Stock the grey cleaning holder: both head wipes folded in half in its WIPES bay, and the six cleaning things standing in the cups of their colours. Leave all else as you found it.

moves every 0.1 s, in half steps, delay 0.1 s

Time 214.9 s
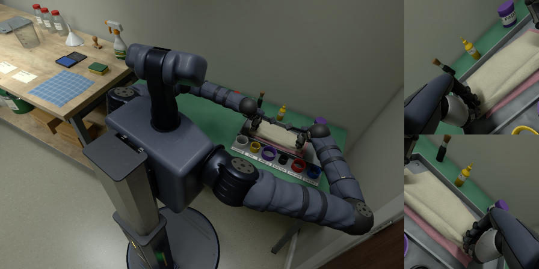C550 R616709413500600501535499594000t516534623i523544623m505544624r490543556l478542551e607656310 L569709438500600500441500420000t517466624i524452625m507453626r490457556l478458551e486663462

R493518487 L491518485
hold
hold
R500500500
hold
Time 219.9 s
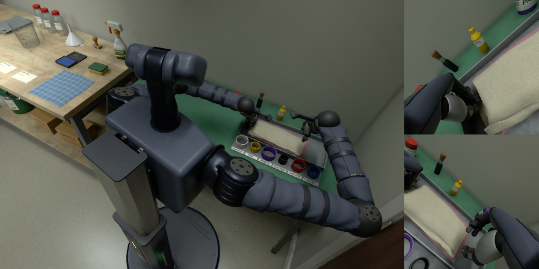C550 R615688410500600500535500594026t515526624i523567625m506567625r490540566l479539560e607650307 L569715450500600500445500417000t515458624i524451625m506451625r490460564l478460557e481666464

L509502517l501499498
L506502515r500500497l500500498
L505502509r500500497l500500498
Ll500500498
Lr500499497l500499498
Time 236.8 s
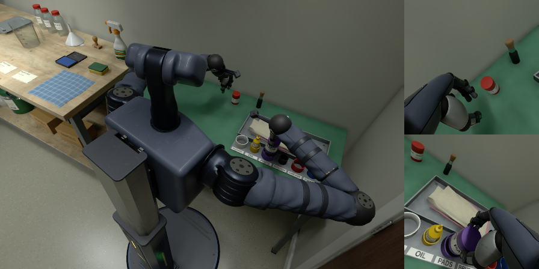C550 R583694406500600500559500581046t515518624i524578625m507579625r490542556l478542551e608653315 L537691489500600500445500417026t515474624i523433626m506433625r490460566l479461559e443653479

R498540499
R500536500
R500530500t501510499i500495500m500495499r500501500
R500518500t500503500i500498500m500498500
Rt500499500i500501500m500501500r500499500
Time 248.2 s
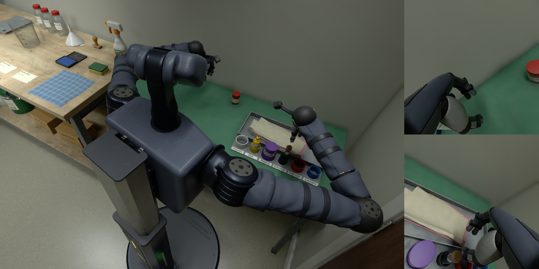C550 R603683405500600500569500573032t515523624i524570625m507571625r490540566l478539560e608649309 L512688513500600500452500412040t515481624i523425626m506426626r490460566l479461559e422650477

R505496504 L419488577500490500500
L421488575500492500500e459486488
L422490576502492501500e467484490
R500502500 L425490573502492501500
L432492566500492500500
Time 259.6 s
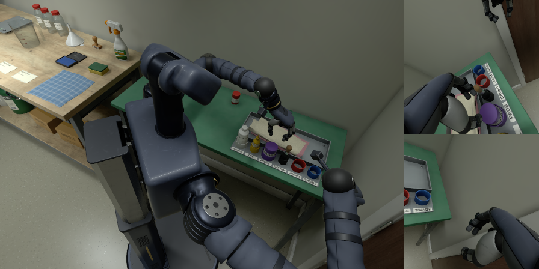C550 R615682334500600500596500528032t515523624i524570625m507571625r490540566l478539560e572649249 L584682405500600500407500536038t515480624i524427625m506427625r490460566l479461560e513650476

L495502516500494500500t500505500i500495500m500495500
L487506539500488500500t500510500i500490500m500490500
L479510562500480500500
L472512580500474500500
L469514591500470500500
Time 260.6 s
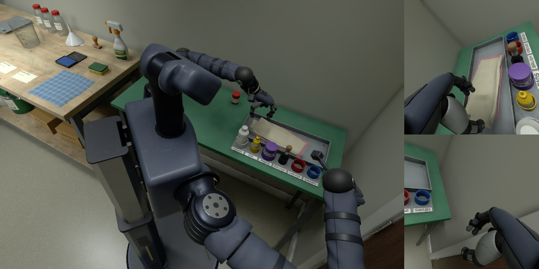C550 R615682334500600500596500528032t515523624i524570625m507571625r490540566l478539560e572648249 L572688441500600500400500495058t515490624i524417625m506417625r490460566l479461560e485650487

L469516598500468500500
L468516599500468500500
L468516599502468501500
L468514599500468500500
L468516599500468500500
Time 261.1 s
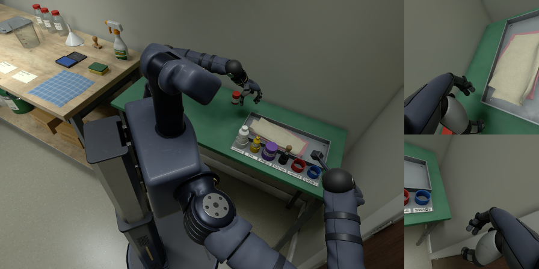C550 R615682334500600500596500528032t515523624i524570625m507571625r490540566l478539560e572648249 L563692468500600500406500466058t515490624i524417625m506417625r490460566l479461560e466648489

L467514596502468501500
L469514591502470501500
L473512583500472500500
L479510565500478500500
L487508543501486498500
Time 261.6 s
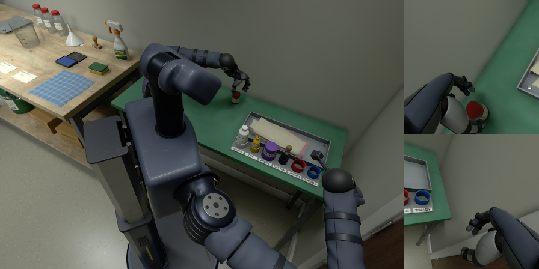C550 R615682334500600500596500528032t515523624i524570625m507571625r490540566l478539560e572648249 L555696492500600499419499441058t515490624i524417625m506417625r490460566l479461560e455646488

L494504521
L498500506502498501500
hold
hold
hold
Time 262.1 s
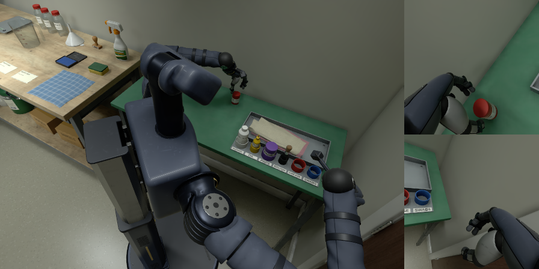C550 R615682334500600500596500528032t515523624i524570625m507571625r490540566l478539560e572648249 L554697496500600500422500437058t515490624i524417625m506417625r490460566l479461560e454646488

hold
L498512499
L498522499
L500532500
L500536500t500495500i500504500m500504500
L500530500t500487500i500512500m500512500
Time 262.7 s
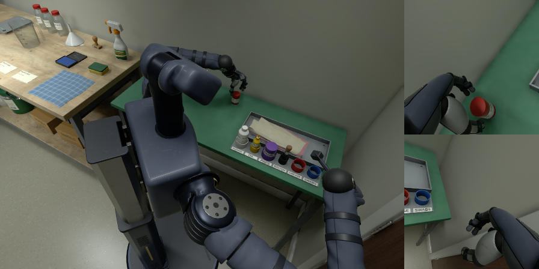C550 R615682334500600500596500528032t515523624i524570625m507571625r490540566l478539560e572648249 L554701496500600500422500437058t515490624i524417625m506417625r490460566l479461560e454647488

L500520500i500512500m500512500
L500510500t500497500i500501500m500501500
Lt501495499i500501499m500501499r500500499l500499498
Lt501490498i499503499m500503499r500500497l500500497
L500502500t501487498i499506499m500506499l501500497
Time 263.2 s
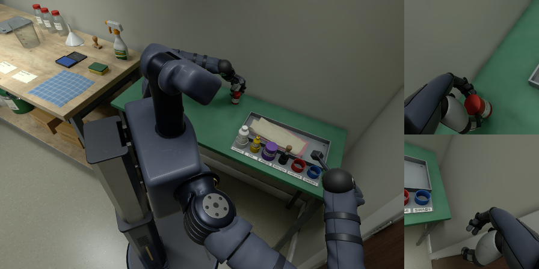C550 R615682334500600500596500528032t515523624i524570625m507571625r490540566l478539560e572648249 L554706496500600500422500437040t515480624i524425625m506425625r490460565l479461559e454648488

Li499506499r500500497l501500497
Lm500506498r500500497
L500498500i500506499l500500498
L501482498t500489498m500506499r500500497l500500498
L507466495l500500498
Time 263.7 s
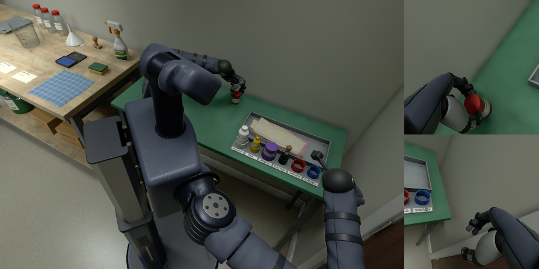C550 R615682334500600500596500528032t515523624i524570625m507571625r490540566l478539560e572648249 L554706496500600500422500437035t515477624i523427625m506427625r491460561l479461555e454648488

L523458477r499499497l500499498e522494505
L545458456500502500500
L562462437500504500500
L571470426t501489498r500499499l500499499
L572474419500504500500
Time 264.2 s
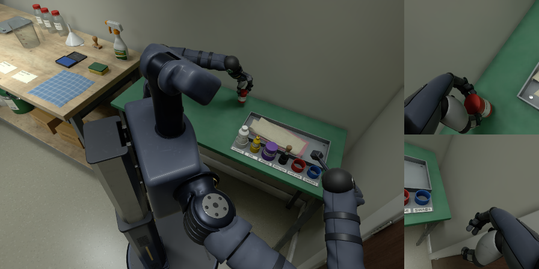C550 R615682334500600500596500528032t515523624i524570625m507571625r490540566l478539560e572649249 L562696488500600500421500438035t515477624i524427625m507427625r490459558l479460552e463648489

L568476416
L565478414500502500500r500499499l500499499e591504488
L566480412500504500500
L563484410500504500500
L560486407500504500500
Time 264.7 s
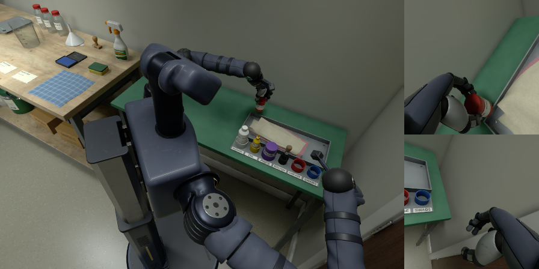C550 R615682334500600500596500528032t515523624i524570625m507571625r490540566l478539560e572648249 L581690465500600500419500441035t515477624i524427625m507427625r490458556l478458551e489651486

L554484405
L553486404501504498500e587498457
L550490402e583492453
L545490401498504499500e580494446
L542490398e577496441
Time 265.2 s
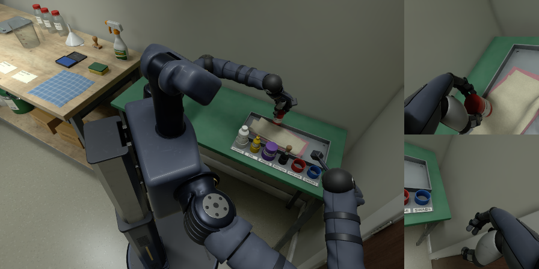C550 R615682334500600500596500528032t515523624i524570625m507571625r490540566l478539560e572649249 L596686439500600501418500443035t515477624i524427625m507427625r490458556l478458551e513651475

L540492397500504500500e574498436
L538496397e570496430
L534498395500504500500e564494428
L530500394e557498425
L526506396498504499500e552502421
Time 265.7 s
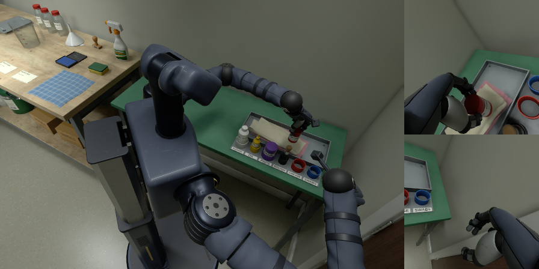C550 R615682334500600500596500528032t515523624i524570625m507571625r490540566l478539560e572649249 L607685411500600500416500446035t515477624i524427625m507427625r490458556l478458551e533650457

L519516411e540502433
L513524431501502498500e528506448
L507528462e514512470
L503532487e503522487
L500520500e497514500
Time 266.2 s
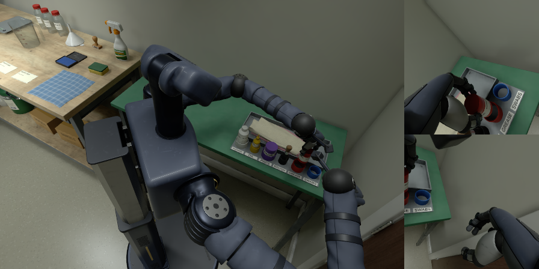C550 R615682334500600500596500528032t515523624i524570625m507571625r490540566l478539560e572649249 L612690390500600501415500448035t515477624i524427625m507427625r490458556l478458551e542651441

L499508502
hold
hold
L496512502
L492528504
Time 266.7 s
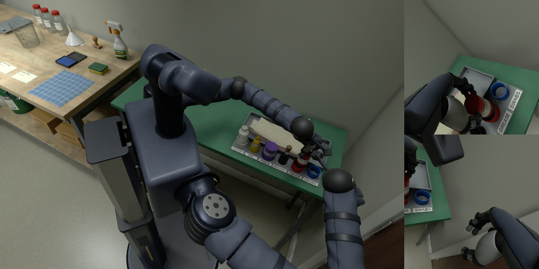C550 R615682334500600500596500528032t515523624i524570625m507571625r490540566l478539560e572649249 L612693390500600500415500448035t515477624i524427625m507427625r490458556l478458551e542653441

L495538503
L499538502
L500536500
L498530499t501492499i499504500m500505499r500499500
L498518499t500497500i500501500m500502500
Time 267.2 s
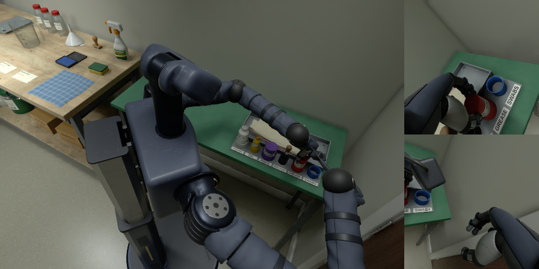C550 R615682334500600500596500528032t515523624i524570625m507571625r490540566l478539560e572649249 L611702390500600500415500448035t515477624i524427625m507427625r490458556l478458551e541658442

L500506500t500501500i500499500m500499500r500501500
Lt500502500i500498500m500498500r500501500
Lt500503500i500497500m500496500
Lt500504500i500496500m500496500
Lt500508500i500493500m500493500r500500503l500502504
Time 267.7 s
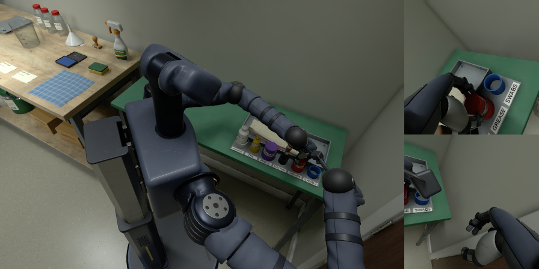C550 R615682334500600500596500528032t515523624i524570625m507571625r490540566l478539560e572649249 L611704390500600500415500448039t515479624i524425625m507425625r490458556l478458551e540660442

Lt500507500i500495500r500501504l500501503
Lr500501508l501502506
Lt500503500i500499500l500500503
Ll500500503
Lt500501500r500500502l500500502
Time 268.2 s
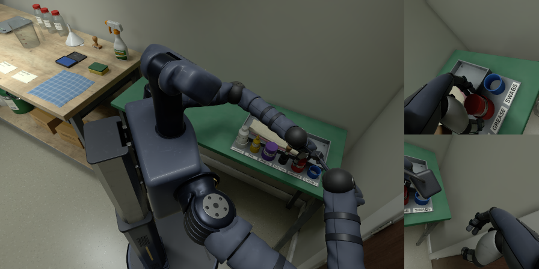C550 R615682334500600500596500528032t515523624i524570625m507571625r490540566l478539560e572649249 L611704390500600500415500448055t515488624i524419625m507418625r490459563l478460556e540660442

hold
hold
L500480500r500500501l501500501
L498458503t500499500i500501500m500501500l501501501
L487436513t500494499i499503500m500503499r500500499e499464517
L475424526499502502500t500499500i500501500m500501500r499500500e491458534
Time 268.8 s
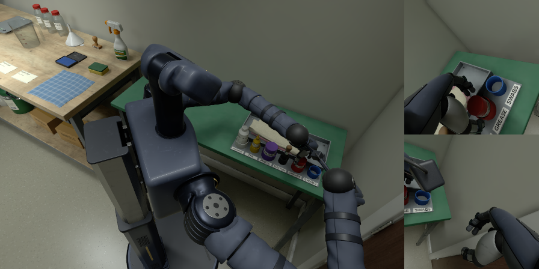C550 R615682334500600500596500528032t515523624i524570625m507571625r490540566l478539560e572649249 L611701390500600500415500448056t515489624i524418625m507418625r490460566l479460559e541658442

L460424545e479464550
L446434559500502500500r500500501e465474564
L437446570500502500500e454478571
L433454575e446484572
L431460575e440486570
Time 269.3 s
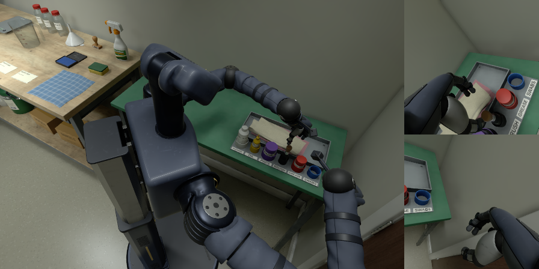C550 R615682334500600500596500528032t515523624i524570625m507571625r490540566l478539560e572649249 L599682403501600500414501449053t515487624i524420625m507419625r490460566l479461559e533649457

L431466575e434488568
L429470577e427488567
L429472577e419488564
L428476578500498503500e413488559
L428478578500496503500
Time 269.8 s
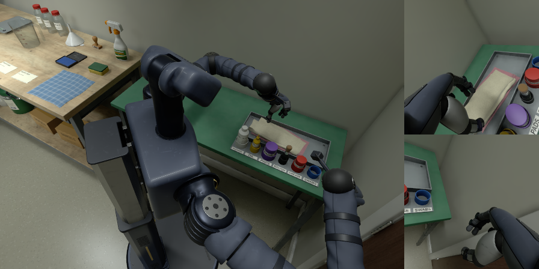C550 R615682334500600500596500528032t515523624i524570625m507571625r490540566l478539560e572649249 L580672423501600500414501449053t515487624i524420625m507419625r490460566l479461559e514646475

L428480578500496500500
L430480580500494500500
L430484580500494503500
L428486578500492503500
L428486578500492500500
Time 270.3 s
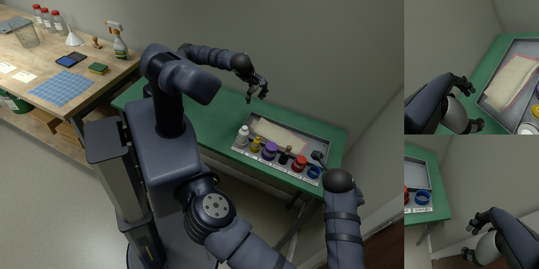C550 R615682334500600500596500528032t515523624i524570625m507571625r490540566l478539560e572649249 L561667445500600500416500446053t515487624i524420625m507419625r490460566l479461559e487644487

L425486579500492500500
L427488580500490500500
L427490580500488500500
L428492578502488501500
L428492578502486501500
